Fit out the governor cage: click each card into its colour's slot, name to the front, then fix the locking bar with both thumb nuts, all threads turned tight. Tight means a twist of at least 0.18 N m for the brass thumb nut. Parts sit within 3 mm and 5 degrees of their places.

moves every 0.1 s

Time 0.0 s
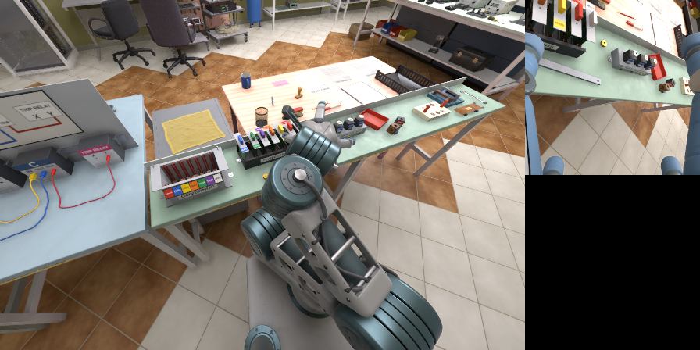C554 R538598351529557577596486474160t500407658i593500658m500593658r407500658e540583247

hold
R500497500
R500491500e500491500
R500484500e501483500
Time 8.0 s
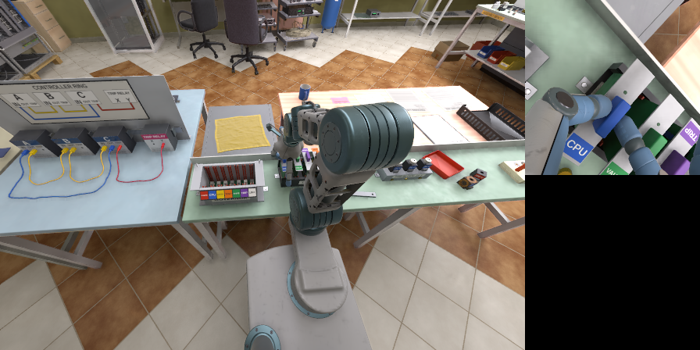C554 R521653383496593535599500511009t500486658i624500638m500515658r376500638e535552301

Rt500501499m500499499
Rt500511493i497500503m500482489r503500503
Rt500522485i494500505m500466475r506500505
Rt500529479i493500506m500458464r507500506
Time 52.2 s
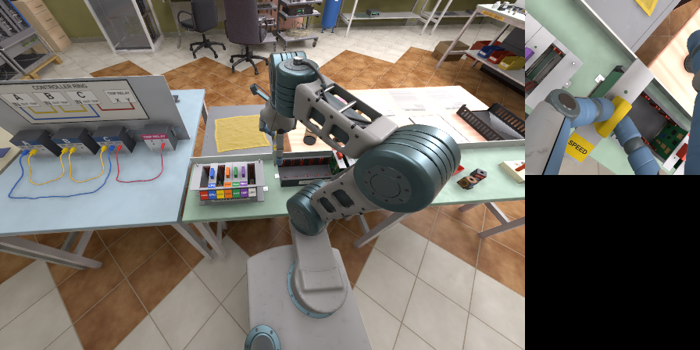C554 R506611372498593536600499509005t500489656i598500655m500513657r391500650e548555290

R444500488500499499500
R444500488
R444500488e468494517
R444500488500500500500e465494516
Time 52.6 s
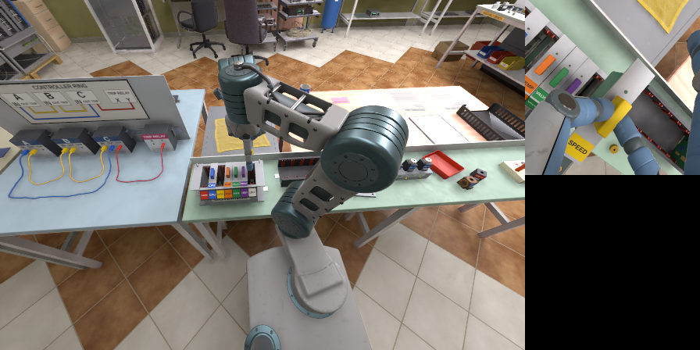C554 R482611366499593536600498509005t500489656i598500655m500513657r391500650e535553297

R445500488
R447500488500500500500
R452500489
R462502492
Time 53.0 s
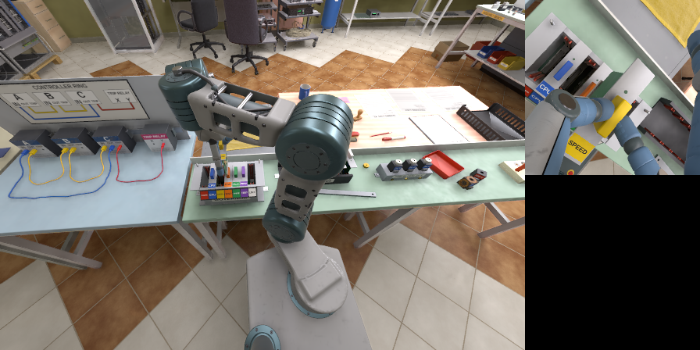C554 R461612361499593536600497509005t500489656i598500655m500513657r391500650e518552301

R474507495
R486512497
R495517498
R500515499
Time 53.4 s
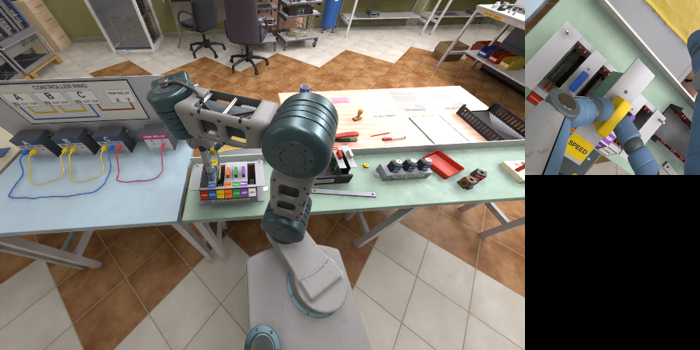C554 R455618360500593536600497509005t500489656i598500655m500513657r391500650e513552301

R501508500
hold
hold
hold
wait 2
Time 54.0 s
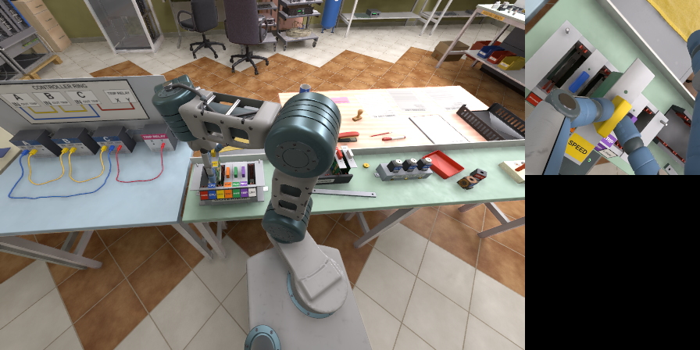C554 R455619360499593536600498509005t500489656i598500655m500513657r391500650e514552302

Rt500528481i499500500m500457462
R501500501
hold
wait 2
R500509498500501500500
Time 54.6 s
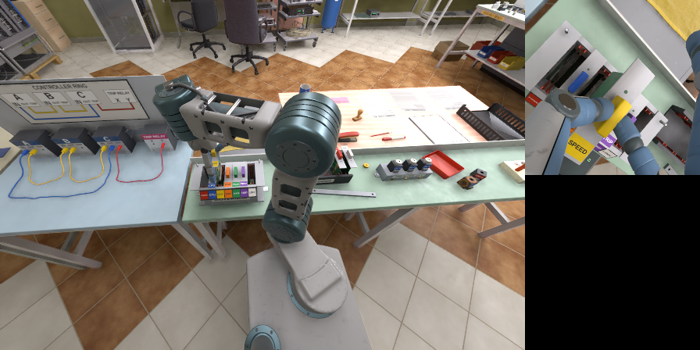C554 R456619360499593536600498509005t500489656i597500655m500513657r391500650e514552302

R499519497
R500525498500501500500
R500529500
R500537500
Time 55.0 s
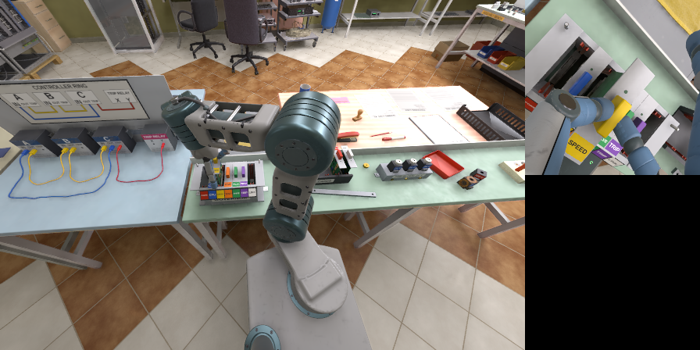C554 R455629360500593536600497507005t500489656i597500655m500513657r391500650e514552303

R500542500
R501538499
R501530499
R501522500
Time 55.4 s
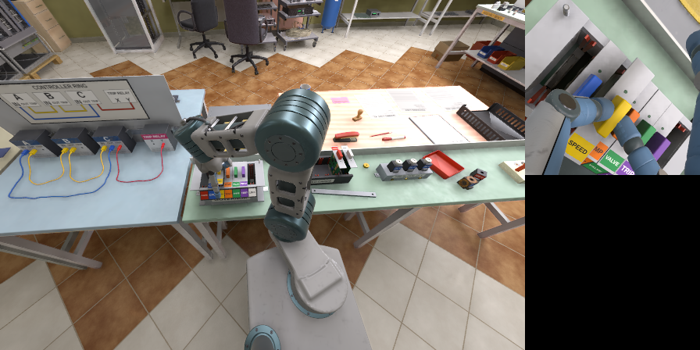C554 R455645359500593536600497507005t500489656i597500655m500513657r391500650e510552305

R500515500t500521486m500465473
R500507500t500508496m500487493
R500499500t500499500m500501500
R500492500t500497500m500503500
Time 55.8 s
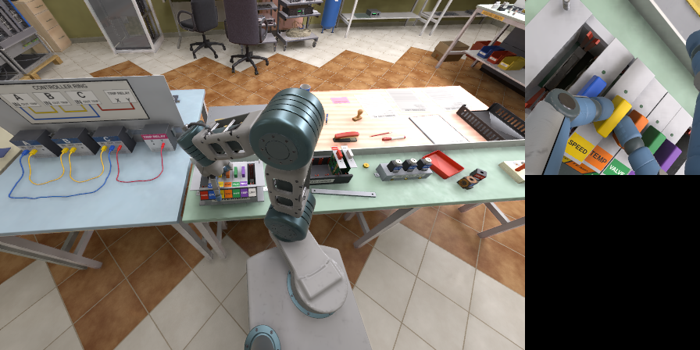C554 R455649359499593536600498508007t500488657i597500655m500514657r391500650e509552306

R500486501t500497500m500503500
R500489500
Rt500498500i503500498r498500499
R500500500t500498500i513500493r493500494
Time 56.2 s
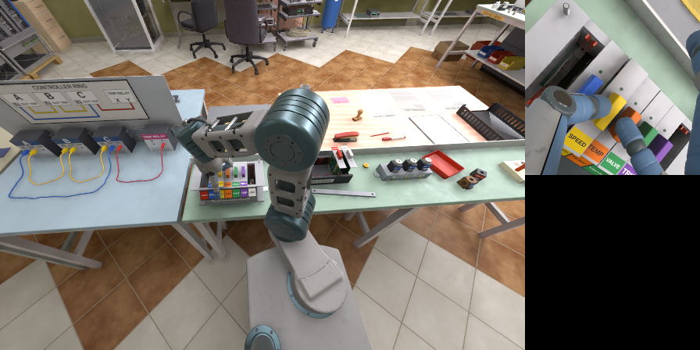C554 R455645359499593536600498508013t500485657i597500655m500517657r391500650e510552305

Rt500498500i520500489r490500492
Ri517500490r490500492
Ri512500491r491500493
Ri509500493m500501500
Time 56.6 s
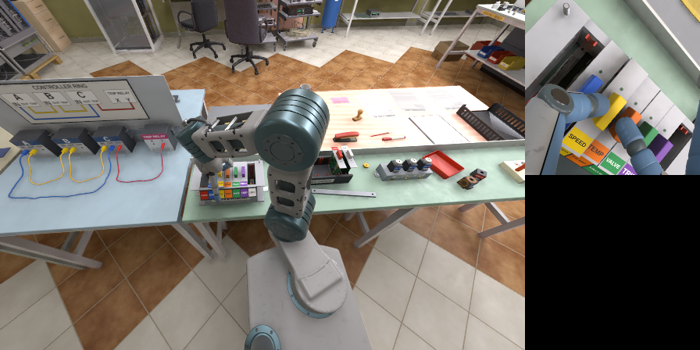C554 R455645359499593536600498508015t500483657i617500644m500517657r380500642e510552305

R500500500t500499500r496500496
Ri504500496
hold
hold
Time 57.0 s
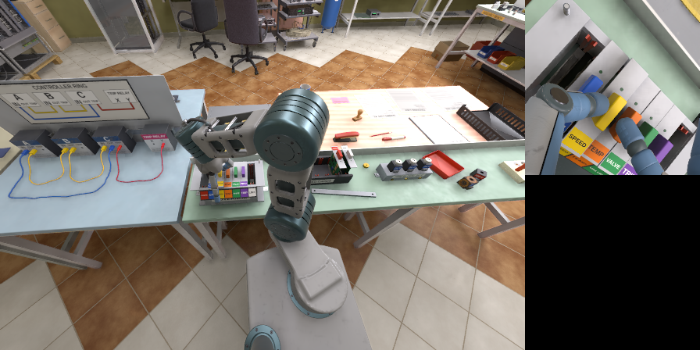C554 R455645359499593536600498508017t500482657i623500639m500518657r376500638e510552305

R500498500t500504500i501500499m500495500
R500497500
R500499500m500495500
R500502500t500504500m500495500
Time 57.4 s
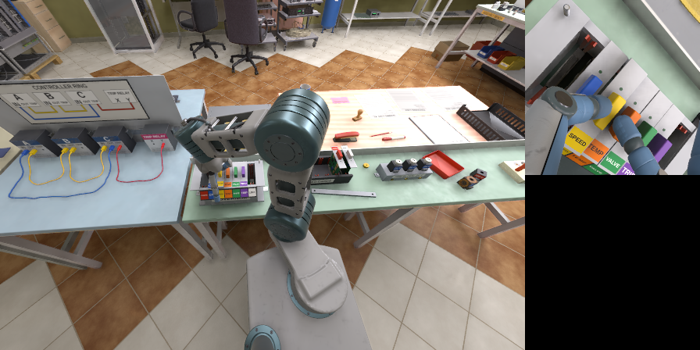C554 R455645359499593536600498508008t500486657i624500639m500513657r376500638e511552305

R500505500t500504500m500495500
R500508500t500504500m500495500
R500511500t500504500m500495500
R500513500t500504498m500493496
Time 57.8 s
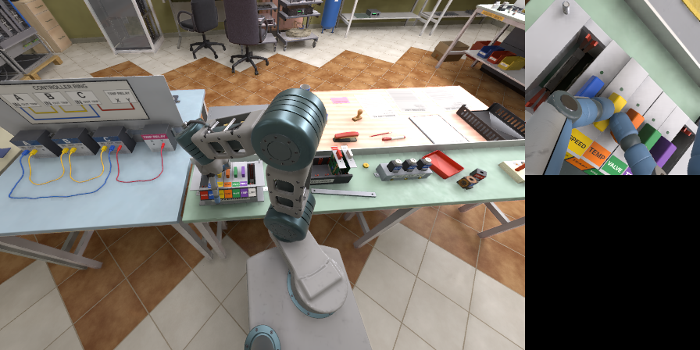C554 R455647360499593536600498507001t500489658i624500639m500509658r376500638e509552306

R500516500i499500501r502500501
R500517500i498500502r502500502
R500517500r503500503
Ri498500502r504500504
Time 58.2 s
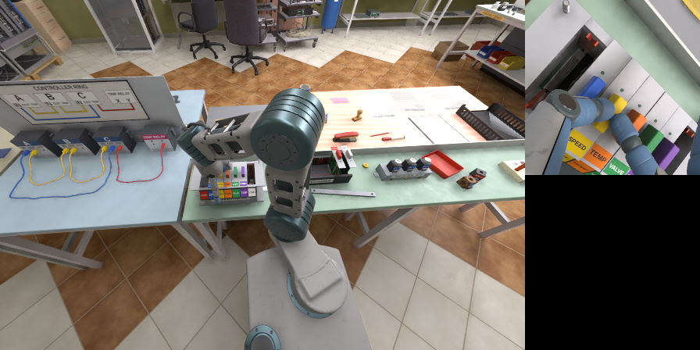C554 R455648360499593537600499507001t500489656i622500640m500509655r378500640e508552306

Rr503500502
Rr501500500
R500515501
R499511501
R498508500
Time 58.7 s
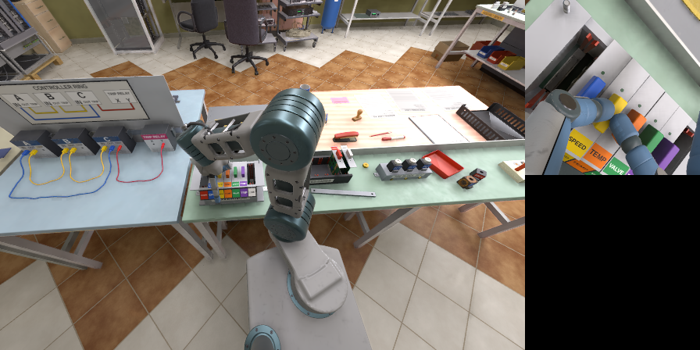C554 R455648360499593537600498507001t500489656i621500641m500509656r380500642e508552306

R497507500
R496508500
R497510501
R498513501
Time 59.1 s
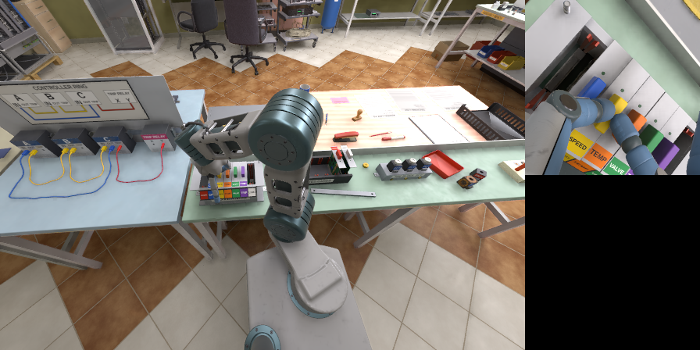C554 R454648360500593537600498507001t500490656i621500641m500510656r380500642e508552306

R500515501
R501516501
hold
hold
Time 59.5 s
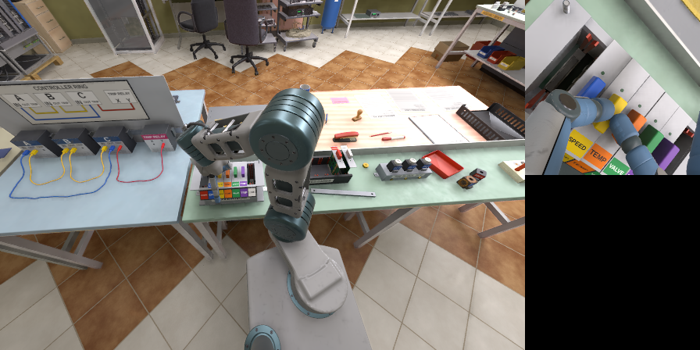C554 R455648360499593537600498507001t500489656i621500641m500509655r380500642e508552306

R501511500
R502507500
R503507501
R504508501
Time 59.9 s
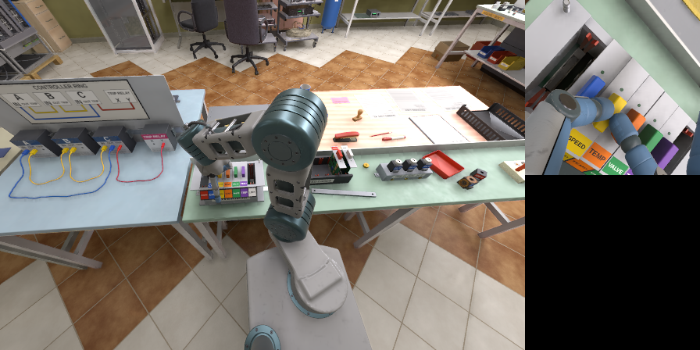C554 R455647360499593537600498508001t500489657i621500641m500508656r380500642e509552305

R503510501
R502513501
R501515501
R499516501
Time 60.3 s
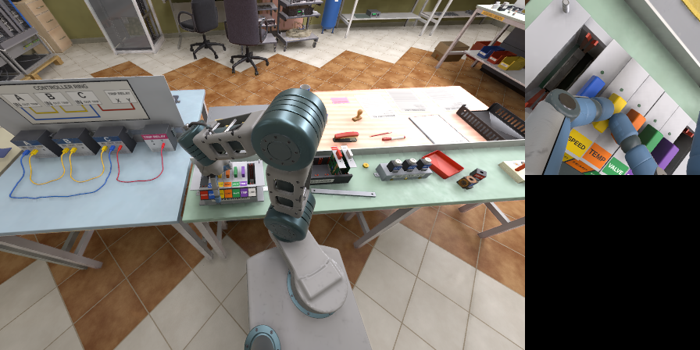C554 R455648360498593537600499507001t500489657i621500641m500508655r380500642e509552306

hold
hold
R500510500
R501505500
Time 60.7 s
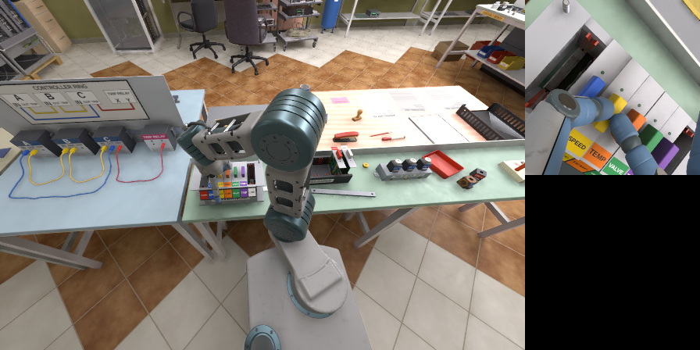C554 R455648360499593537600498507001t500489657i621500641m500509656r380500642e509552305

R502504501
R503504501
hold
hold
R503505501
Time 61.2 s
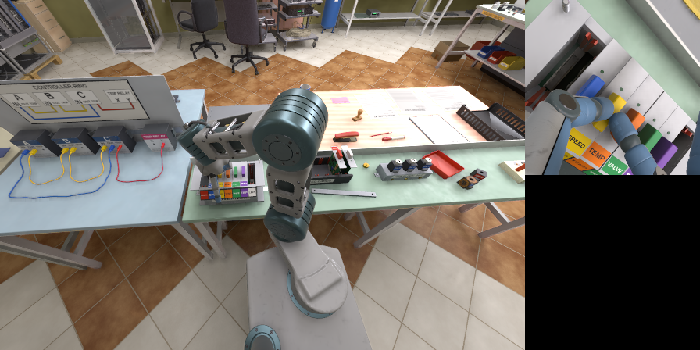C554 R456647360499593536600498508001t500488657i621500641m500508656r380500642e510552305

R504505501
R505505501
R505505500
R505504500
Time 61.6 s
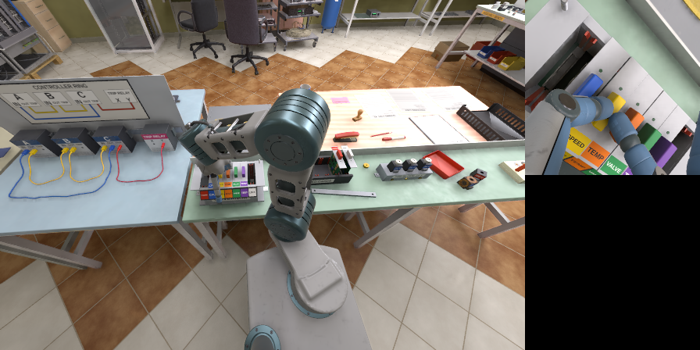C554 R456647360498593536600499508001t500488657i621500641m500507656r380500642e511552305

R505504501
hold
hold
R503508501
R503512500
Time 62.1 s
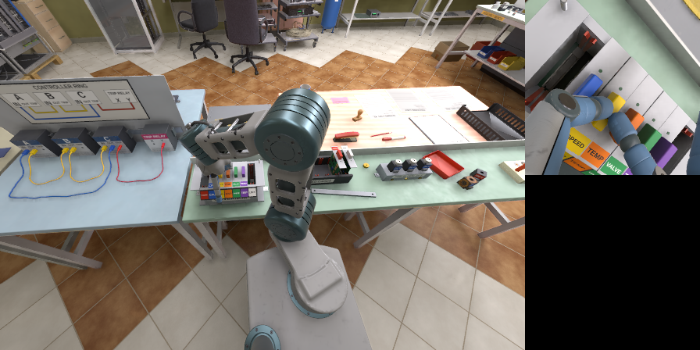C554 R456648360498593536600499508000t500488657i621500641m500507655r380500642e511552305

R502514500
R502516500
R502516500
hold
hold
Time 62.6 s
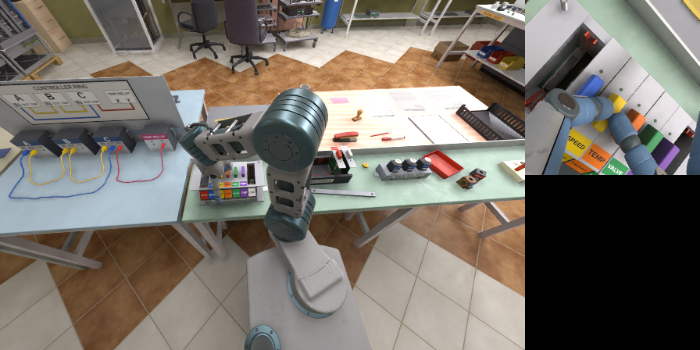C554 R455648360498593537600499507000t500488657i621500641m500507655r380500642e509552306

R502509501
R502501501
R503492501t500502499m500499500r499500499
R504482501500499499500t500496500i502500498m500507501r497500497e510499500
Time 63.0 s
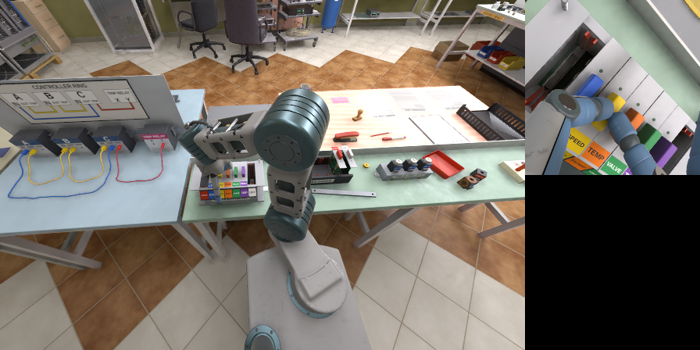C554 R457647359499593536600498508000t500489657i621500641m500506655r380500642e511552305

R508475502500495498500t500491501i503500497m500514503r496500496
R515474503499490497500t500491501m500513502
R524482505498483496500
R536491508497476494500
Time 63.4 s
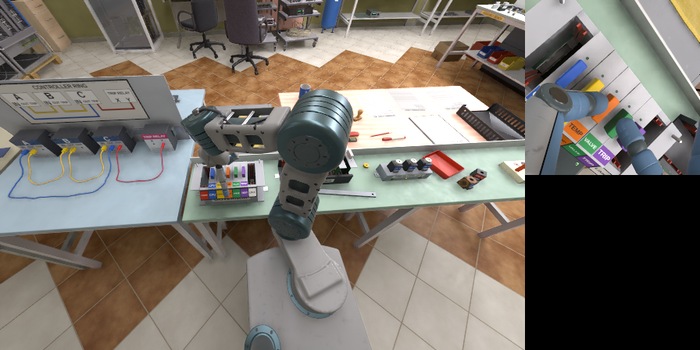C554 R463637361498594535597494523020t500480658i624500639m500519657r376500638e521552304

R549496512496467491500
R558498514495460489500
R564498515494455488500
R567499515494454488500
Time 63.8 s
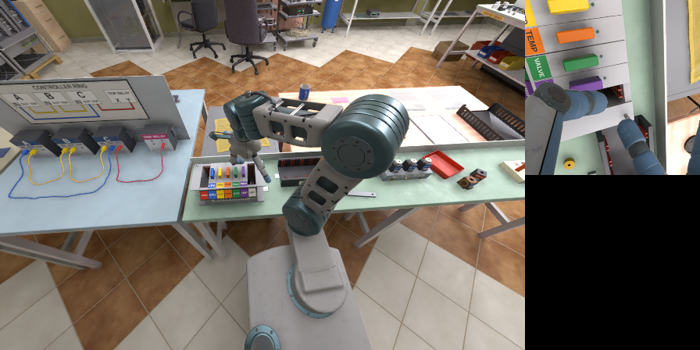C554 R486636367495596526568484572022t500480658i624500638m500520657r376500638e538552302

R567499515494453488500
R566498515494453488500
R566499516495453490500
R567501516495453492500
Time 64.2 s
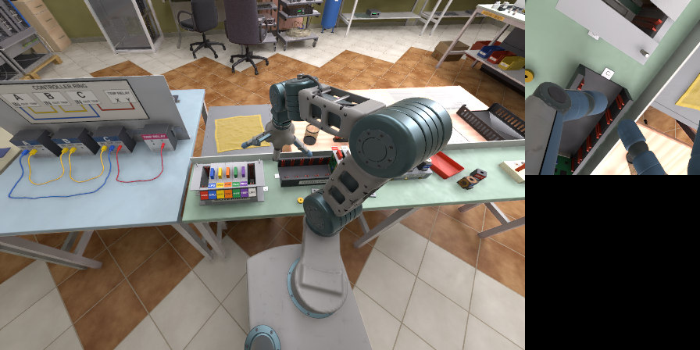C554 R514635373496599515503485599022t500480658i624500638m500520657r376500638e549552302

R568502516494452495500
R567502516494452497500
R567503516494452499500
R567503515494452499500
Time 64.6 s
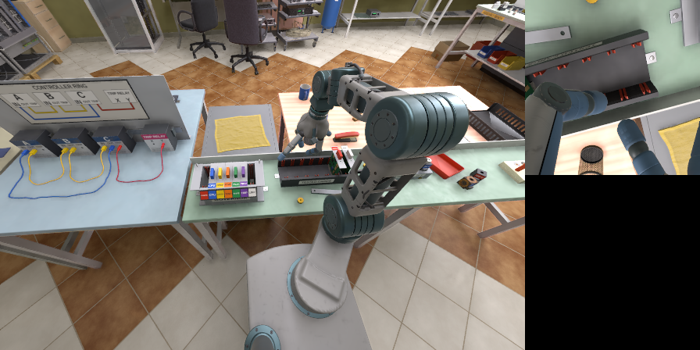C554 R543636380494600503436494577022t500480658i624500638m500520657r376500638e557552310

R566503515494452499500
R564503515494454499500
R557503514494459499500
R547503512495465499500
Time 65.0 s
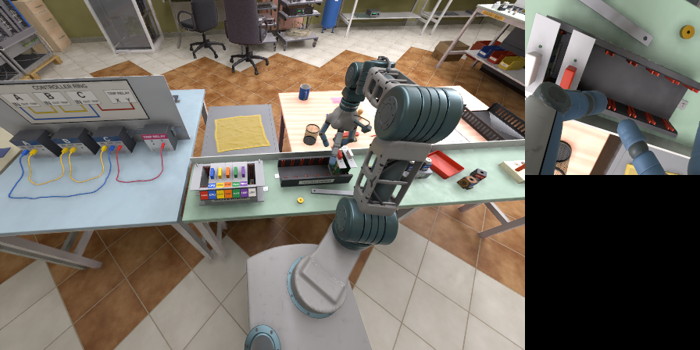C554 R571637387496599490402499521022t500480658i624500638m500520657r376500638e567557323

R533506509497474498500
R521510506499482498500
R510515503500490499500
R503518502500496499500
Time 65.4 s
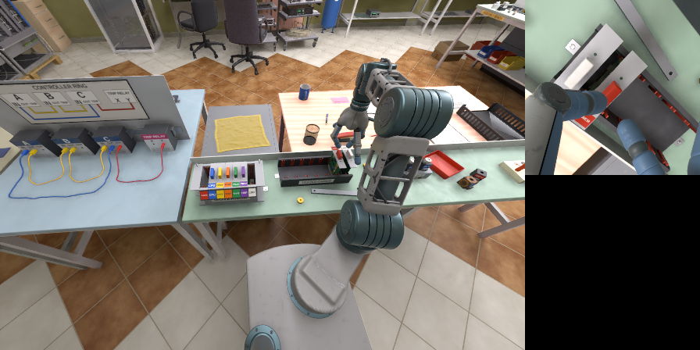C554 R582641389500599486400499492022t500480658i624500638m500520657r376500638e571561329

R500512501
R499504500
hold
hold
